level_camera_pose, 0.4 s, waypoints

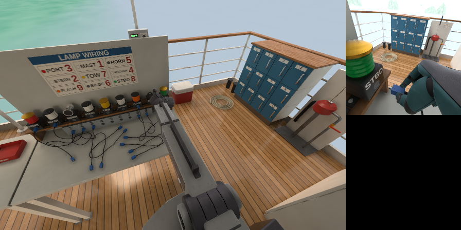R -44 682 814, -18 85 50, 94 0 34, 0, tips 15 38 121, 16 62 122, 7 32 70, -8 29 64, -17 31 57. Base. Camera 836, 0 71 71, 100 0 0
R489671454482585550594500534000t500500500i500500500m500500500r500500500l500500500 B500500500

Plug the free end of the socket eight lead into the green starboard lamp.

R487671457483583553595499531000t505532481i507464483r500500499l500500501
